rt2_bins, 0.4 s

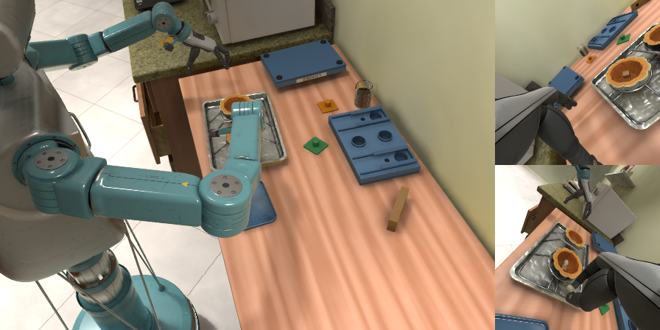R 514 -131 101, -1 -1 -100, 62 79 -1, 3, tips 16 35 124, 16 60 126, 7 44 66. L 599 260 102, 0 0 -100, -92 38 0, 96, tips 15 17 120, 21 -107 124, 4 -111 123. Base. Camera 86 -913 969, 32 61 -72, 84 -54 -9

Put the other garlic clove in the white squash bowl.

0 151 196 126 128 129 88 255 128 132 126 128 125 126 128 129 126 128 128 128 128 128 128 0 128 128 128 128 128 128 128 128 128 128 128 128
